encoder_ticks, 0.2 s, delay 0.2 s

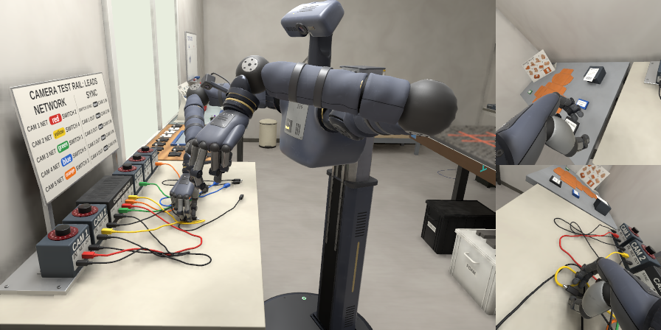R joints 87 42 -119 115 -135 32 -129, 449 -69 19, -5 4 -100, 66 76 0, 22, tips 15 29 124, 24 65 125, 6 66 125, -10 40 66, -21 39 60. L joints 130 72 -114 120 -109 87 -98, 495 361 301, 5 -6 -100, -82 -58 0, 33, tips 15 -22 124, 23 -71 125, 6 -71 125, -10 -40 66, -22 -39 59. Torso joints 680. Base. Camera 661 995 544, -34 -89 -31, -93 35 1
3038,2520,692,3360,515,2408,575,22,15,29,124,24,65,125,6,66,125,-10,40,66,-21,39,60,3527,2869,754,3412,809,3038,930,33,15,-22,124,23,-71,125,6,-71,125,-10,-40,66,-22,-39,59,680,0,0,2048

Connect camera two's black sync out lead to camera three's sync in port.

3027,2519,692,3353,506,2405,576,8,15,32,124,24,62,125,6,63,125,-10,40,66,-20,39,59,3527,2868,753,3412,809,3038,930,33,15,-22,125,24,-70,125,6,-71,125,-10,-40,66,-21,-40,58,680,0,0,2048
